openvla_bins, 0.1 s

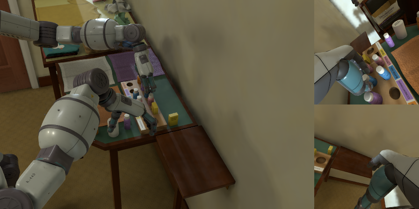R -92 84 1231, -3 73 68, 100 -1 6, 119, tips 21 -14 152, 30 130 154, 6 130 155. L -51 -82 1627, 9 74 67, -41 -58 70, 27, tips 21 -34 154, 29 -81 154, 6 -82 155. Base. Camera 1134, 3 -73 -68

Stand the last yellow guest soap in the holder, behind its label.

128 128 128 128 128 128 255 128 128 128 128 128 128 128 128 128 128 128 128 128 128 128 63 128 128 128 128 128 128 128 128 128 128 128 128
